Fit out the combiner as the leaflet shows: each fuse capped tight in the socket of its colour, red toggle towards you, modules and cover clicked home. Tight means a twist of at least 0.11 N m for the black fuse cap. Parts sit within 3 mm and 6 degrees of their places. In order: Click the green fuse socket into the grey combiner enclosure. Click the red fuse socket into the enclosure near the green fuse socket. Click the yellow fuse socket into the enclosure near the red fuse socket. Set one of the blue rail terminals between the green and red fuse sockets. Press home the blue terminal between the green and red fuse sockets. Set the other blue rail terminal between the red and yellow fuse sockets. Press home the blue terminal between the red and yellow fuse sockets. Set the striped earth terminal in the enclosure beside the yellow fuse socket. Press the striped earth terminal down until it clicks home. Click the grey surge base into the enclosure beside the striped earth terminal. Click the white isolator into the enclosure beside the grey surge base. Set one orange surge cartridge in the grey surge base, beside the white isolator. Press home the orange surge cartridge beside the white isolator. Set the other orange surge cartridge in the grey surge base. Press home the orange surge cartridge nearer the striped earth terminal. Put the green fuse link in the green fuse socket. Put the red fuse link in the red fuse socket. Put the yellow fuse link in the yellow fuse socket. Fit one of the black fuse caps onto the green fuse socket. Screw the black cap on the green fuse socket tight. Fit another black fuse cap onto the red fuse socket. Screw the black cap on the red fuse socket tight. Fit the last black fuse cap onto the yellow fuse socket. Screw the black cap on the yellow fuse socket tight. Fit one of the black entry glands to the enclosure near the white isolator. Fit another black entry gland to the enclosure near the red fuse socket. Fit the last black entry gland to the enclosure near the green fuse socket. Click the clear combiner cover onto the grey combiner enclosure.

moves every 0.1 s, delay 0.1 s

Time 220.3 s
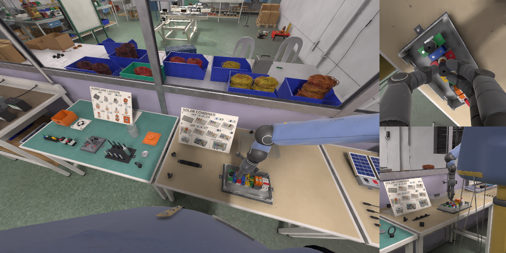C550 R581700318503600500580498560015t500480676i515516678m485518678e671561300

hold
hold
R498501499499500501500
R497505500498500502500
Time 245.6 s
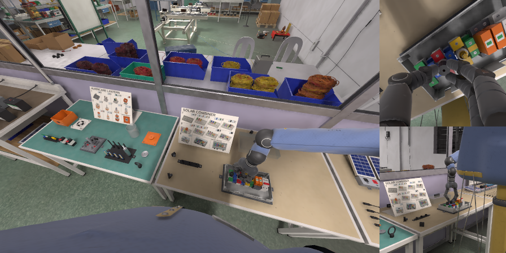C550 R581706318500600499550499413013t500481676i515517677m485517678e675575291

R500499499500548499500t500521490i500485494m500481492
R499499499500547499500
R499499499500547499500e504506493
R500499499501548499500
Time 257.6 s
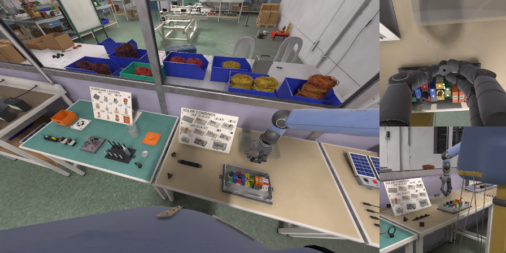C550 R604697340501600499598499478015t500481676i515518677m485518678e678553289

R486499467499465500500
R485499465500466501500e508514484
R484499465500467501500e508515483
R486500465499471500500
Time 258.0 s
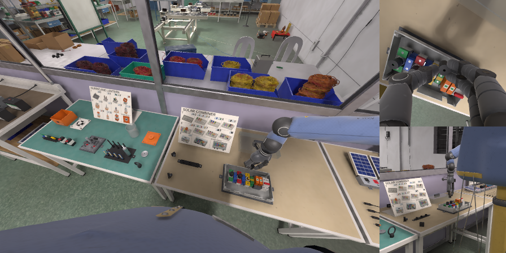C550 R598696325501600500595499530015t500481676i515518677m485518678e681557284

R487500470500478500500
R489506477499488500500
R493506486499496500500
R497504493
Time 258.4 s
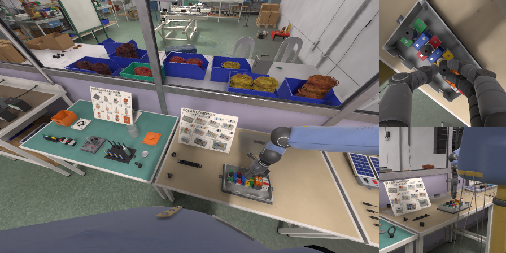C550 R594699315501600499586499550015t500481676i515518677m485518678e682561284

hold
hold
hold
R497501499500500498500
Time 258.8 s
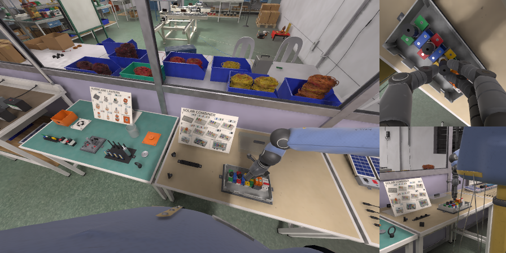C550 R594700314501600499587499550015t500481676i515518677m485518678e682561283

R497505499499500497500
R497508500
R498508500
R499507499
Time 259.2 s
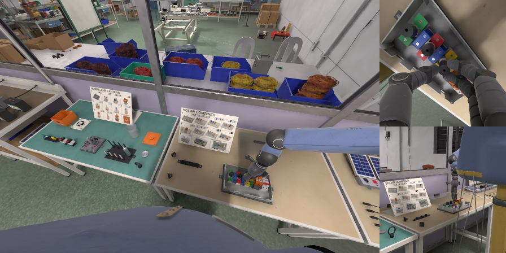C550 R594703314504600498586498550015t500481676i515518677m485518678e679563287

R499506499
R499503499
hold
hold
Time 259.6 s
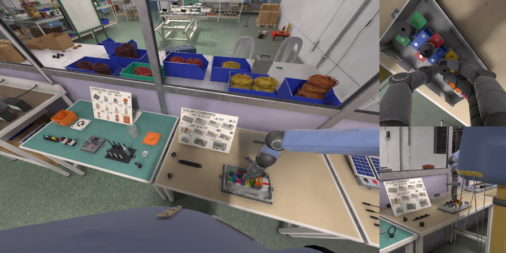C550 R594705314504600498586498550014t500481676i515518677m485518678e679564287

R499500499501511502500
R499499500502524503500e511502481
R499499500501535502500
R499500500501543501500
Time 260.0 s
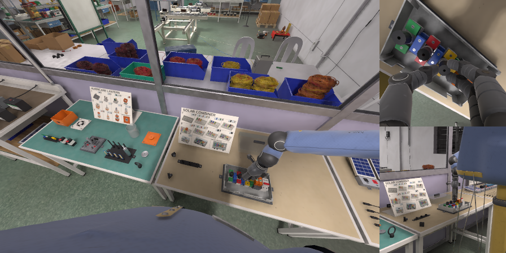C550 R593705315501600499598500520014t500481676i515518677m485518678e681565283

R498500501501546500500e502506493
R498499501500546500500
R499499501500547500500e502504494
R499500500500548499500
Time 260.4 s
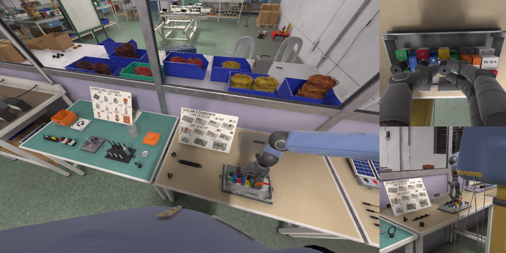C550 R594705315500600499587500451014t500481676i515518677m485518678e682567281

R499500500500548499500
R500499501500548500500e502504493
R500499500500548500500
R500500500500548499500
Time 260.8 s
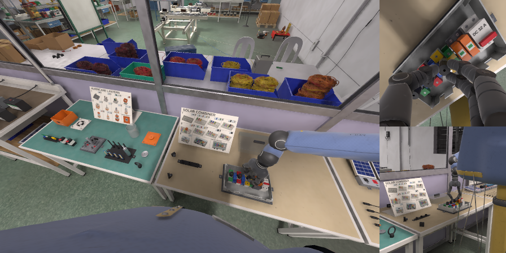C550 R594705316500600499532499405014t500481676i515518677m485518678e683569280

R500500500500549499500e503506493
R500499500501549499500
R500499500501548499500e503504493
R500499500500548500500
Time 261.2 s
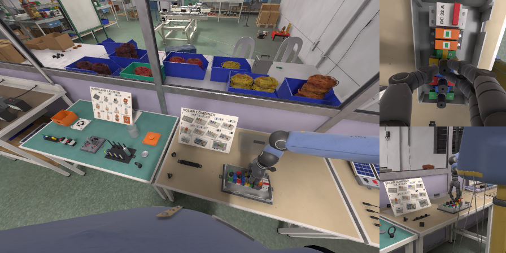C550 R594705316500600500460500408014t500481676i515518677m485518678e683571278

R500499499500548500500e502503493
R500499499500548499500
R500499499500547499500
R500500499500547499500e503505493
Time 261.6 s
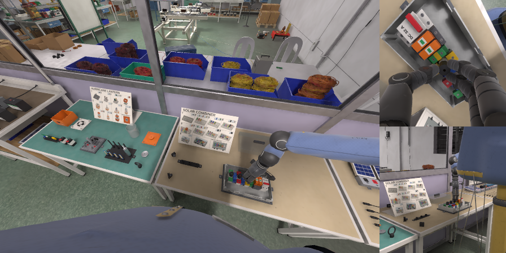C550 R595705315500600499409500459014t500481676i515518678m485518678e684573276

R500500499501546500500
R499499499501546500500e502502493
R499499499500546499500
R499499499500546499500
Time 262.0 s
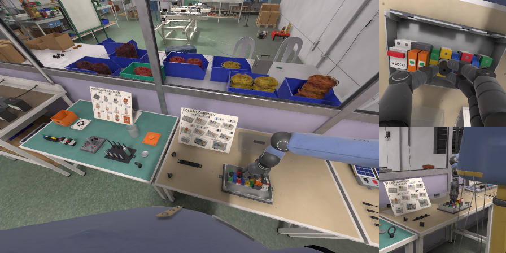C550 R595705315500600500404500528014t500481676i515518678m485517678e684575275

R499499499500546500500
R499499498500546500500e501503494
R499499498500547499500
R498499499500547499500
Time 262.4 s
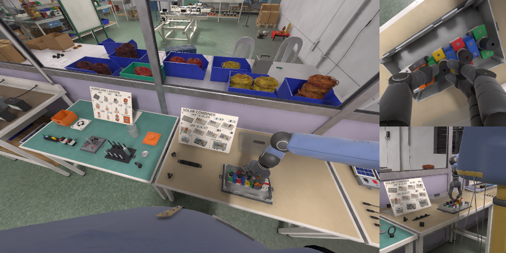C550 R595705314500600500445501584014t500481676i515518678m485517678e685577273

R498499499500545500500e501503495
R498499499500538500500
R498499499500530500500t500507497i500496499m500494498
R499499499500517500500t500503499i500498500m500497499
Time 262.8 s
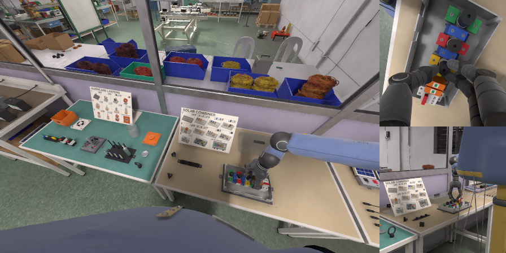C550 R595705314500600499501501600015t500481676i515518677m485517678e685578272

Rt500499500i500501500m500501500
R499498499500501499500t500498500i500502500m500502500
Rt500497500i500503500m500503500
Rt500497500i500504500m500503500
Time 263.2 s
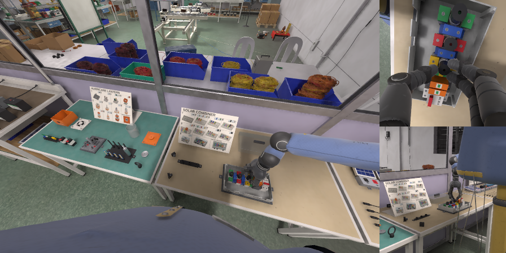C550 R595705314500600499506501600019t500478677i515520678m485519678e685578272

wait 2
Ri500500499m500502500
Ri500499500
Ri500500501
Ri500500501
hold
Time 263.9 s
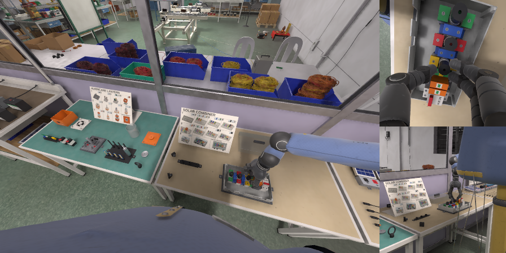C550 R595705314501600499506501600024t500476677i515523678m485523679e685578272

R499499500500498500500
R498498500500490500500
R498496501500479500500
R499495501500466501500e502493498
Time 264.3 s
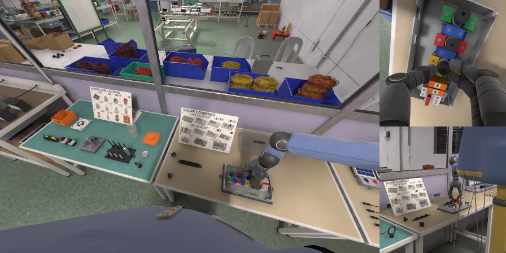C550 R594704314500600499490501599024t500476677i515523678m485523679e684578273

R499495500500457501500e501492499
R499496499500454500500e502494499
R499496500500453500500e502495499
R499497500500454500500e502497498
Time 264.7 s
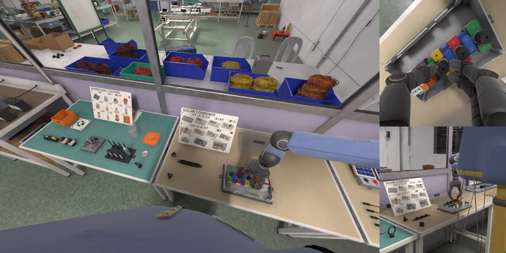C550 R595703315500600499429501570024t500476677i515523678m485523679e685575274

R499498500500454500500
R499499500500454500500e502496499
R499499500500454500500
R499498500500454500500e502495499
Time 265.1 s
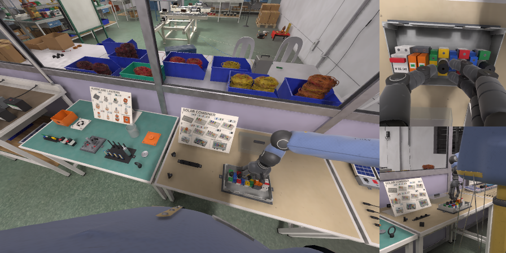C550 R595703315500600499400500507024t500476677i515523678m485523679e684574275

R499499500500454500500
R499499500500454500500e501495500
R499499499500454500500
R498498500500454501500
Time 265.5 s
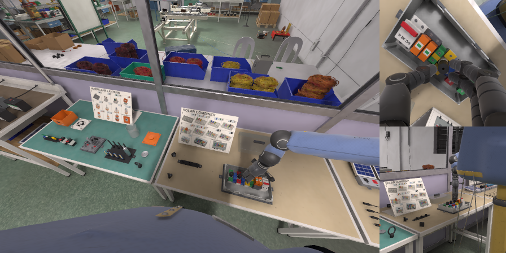C550 R595703315500600499420500440024t500476677i515523678m485523679e684572276

R498499500500455501500e501496499
R498499500500454500500
R498498500500454500500
R498498499500454500500e501495500
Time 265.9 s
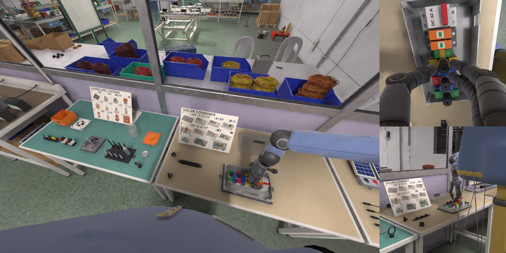C550 R594703315500600499477499403024t500476677i515523678m485523679e684570277

R498499499500452500500
R498499499500452500500e502495500
R499499499500452501500
R499498499500452501500e500495499
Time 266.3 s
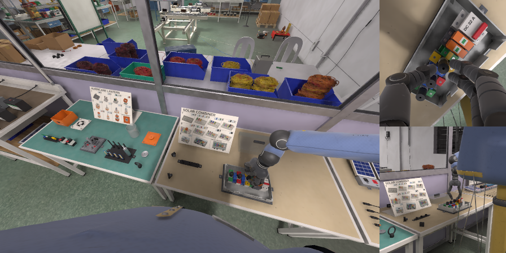C550 R594703315500600499548499412024t500476677i515523678m485523679e683569279

R498499499500452500500
R498498499500452500500
R499498499500453500500e502495499
R499499499500454501500
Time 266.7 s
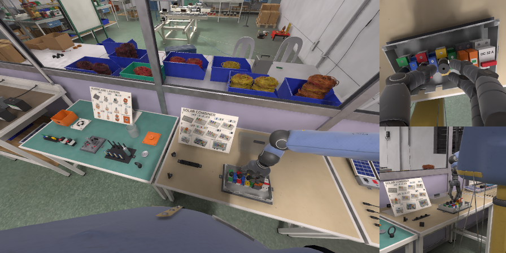C550 R594703315500600499595499467024t500476677i515523678m485523679e683566280

R498499498500454501500e500496499
R498499499500455500500
R499500499501460500500
R499502499500468500500t500502500i500498500m500497500e501499499
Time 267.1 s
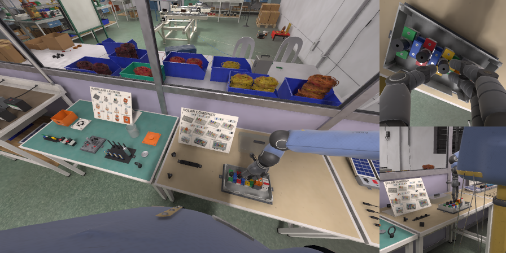C550 R594703315500600500594500533024t500476677i515523678m485523679e682565281

R499502499500481500500t500505500i500494500m500494500
R498502500500493500500t500505500
Rt500501500i500494500m500494500
R499500499i500494500m500498500
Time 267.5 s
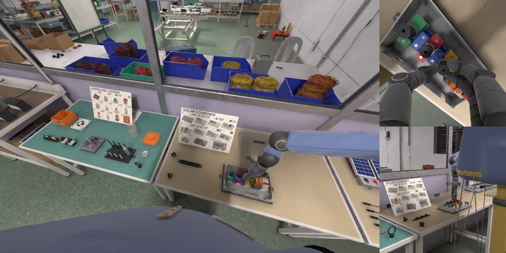C550 R594704315500600499587500549017t500479677i515517679m485519679e682565282

Rt500505498i500497498m500495498
Rt500510497i500495498m500493497
Rt500514495i500493496m500490496
R499499499500508500500t500511496i500494497m500493497
R499499500500519500500t500509497i500495498
R499499500500531500500e502502495
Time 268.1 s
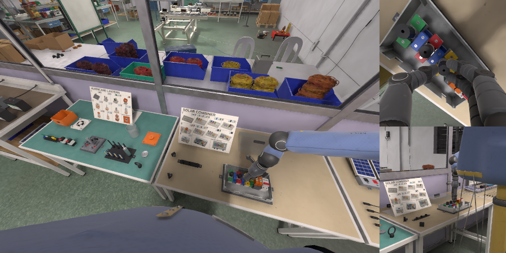C550 R594705315500600499591500541014t500480676i515516678m485518678e682566281

R499499500500541500500
R499499500500546499500t500510496i500494498m500492497
R499500500500547499500t500511496i500493498m500490497e502504496
R499499500500546499500t500512496
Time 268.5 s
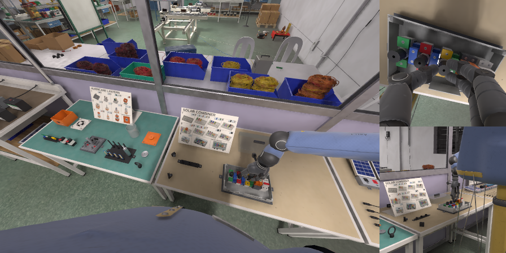C550 R594705315500600499598500480014t500480676i515516678m485518678e682567281

R499499500500546499500
R499499500500546500500i500492497
R499499499500547500500e503503493
R500500499500547499500
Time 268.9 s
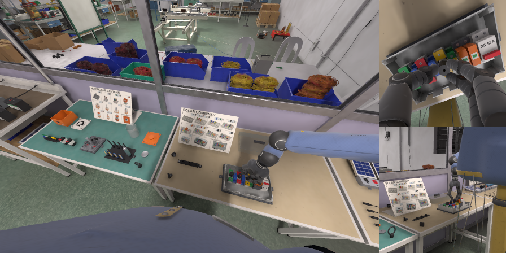C550 R594705315500600499561500421014t500481676i515517678m485518678e683569279

R499499499500546499500
R499499499500546499500e504504493
R500499499500547499500
R499499499500547499500
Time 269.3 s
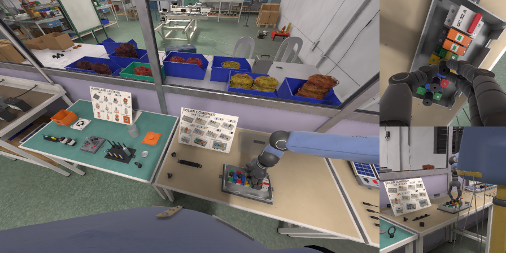C550 R594705315500600499494499400014t500481677i515516678m485518678e683571277

R499499499500546500500e503504492
R499499499500546500500
R499499499500546499500e502503495
R499499499500546499500
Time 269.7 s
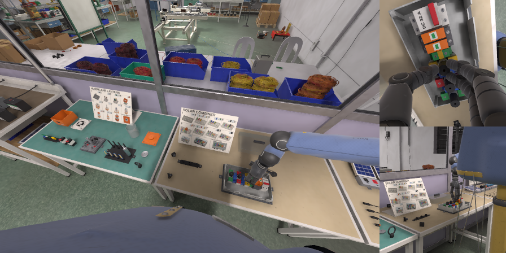C550 R595705315500600499430499428014t500481677i515516678m485518678e684573276

R499499499500547499500
R499499499500547499500e503504494
R499499499500547500500
R499499499500546500500e501503494
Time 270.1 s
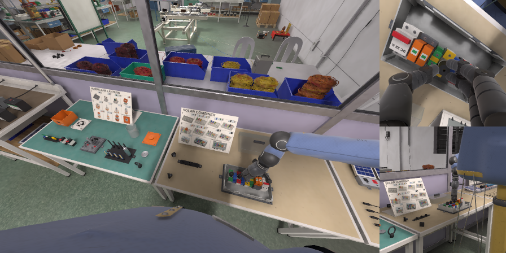C550 R595705315500600499400500492014t500481677i515516678m485518678e684575274

R499499499500546499500
R499499500500547499500
R499499500500547499500e503504494
R499499500500547500500
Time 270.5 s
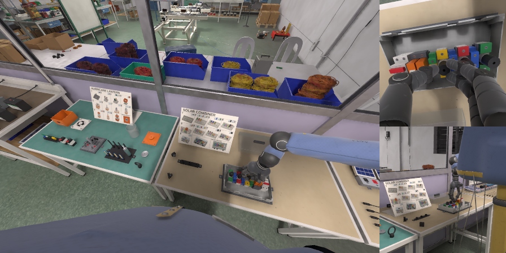C550 R595705315500600499419501559014t500481677i515516678m485518678e685577273

R498499500501546500500e501501495
R498499500500546499500
R498499500500545499500
R498499500500538500500
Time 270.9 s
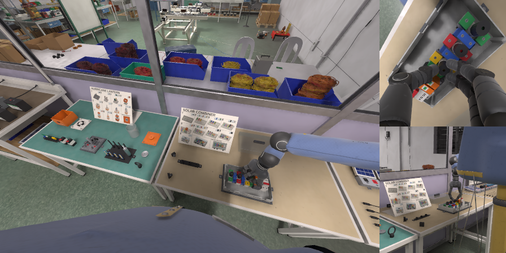C550 R594705315500600499477501597014t500480677i515516678m485518678e684579273

R499499500500527500500t500508497i500495499m500493498
R499499499500514500500t500502499i500499499m500498499
R499498499t500499500i500501500m500501500
Rt500498500i500502500m500502500
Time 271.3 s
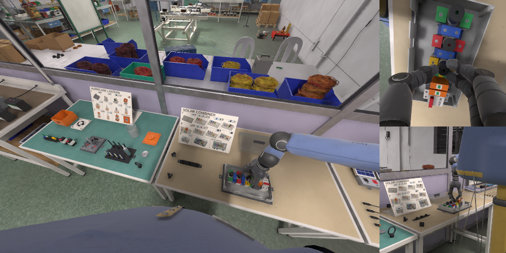C550 R594705314500600499511501599016t500480677i515517678m485518679e685580271

Rt500497500i500503500m500503500e501498498
Rt500496500i500504500m500504500
Ri500504500
Rt500499500
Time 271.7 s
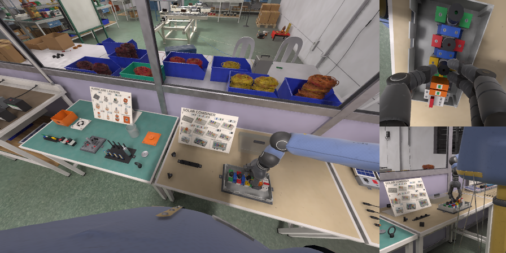C550 R594705314500600499511501599023t500476677i515520678m485522679e685579272

R499498500500498500500
R499498500500488500500i500501500
R499497500501476500500m500500499
R499496500501464500500i500501500e501493500
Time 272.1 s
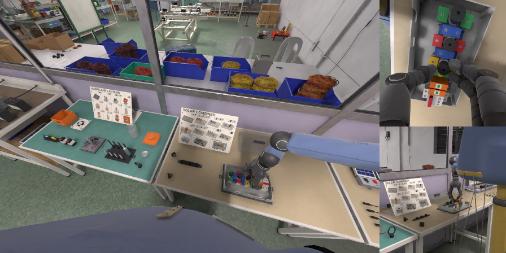C550 R594705314500600499497501600025t500475677i515522678m485523679e685579271

R499496500500457500500
R499496500500455500500
R499497499500454500500
R500497499500453500500e501493500
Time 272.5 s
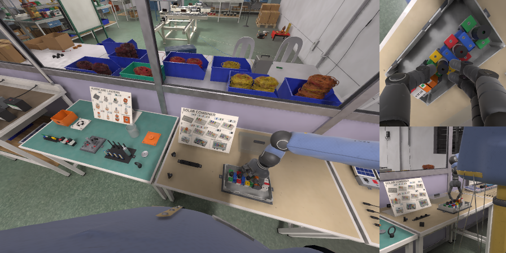C550 R595704315500600500437500578025t500475677i515523678m485523678e685577272

R499498500500454500500
R499498501500454500500
R499499499500454500500
R499499500500454500500e501496500
